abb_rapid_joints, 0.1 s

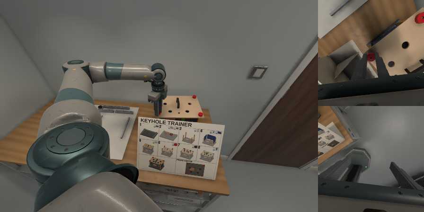R joints 130 47 -98 115 -57 98 -112, 467 -233 502, 0 0 -100, 0 -100 0, 128. L joints 76 78 -81 117 -95 87 146, 474 465 196, 0 0 -100, 96 29 0, 25. Torso joints 836. Base. Head 47 41. Camera 112 63 719, 51 56 -66, 74 -68 0
T_ROB_R: MoveAbsJ [129.8,47.3,-98.4,115.3,-56.7,97.5,-111.7], vmax, fine, tool0;
T_ROB_R: g_MoveTo 128.0;
T_ROB_L: MoveAbsJ [75.6,77.9,-80.6,117.2,-94.9,87.0,146.0], vmax, fine, tool0;
T_ROB_L: g_MoveTo 25.2;
Set_torso [836.2];
Set_base [0.0,0.0,0.0];
Set_head [47.4,41.0];

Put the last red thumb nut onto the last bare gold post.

T_ROB_L: MoveAbsJ [75.1,77.8,-80.7,117.0,-95.3,86.5,146.0], vmax, fine, tool0;
T_ROB_L: g_MoveTo 0.2;
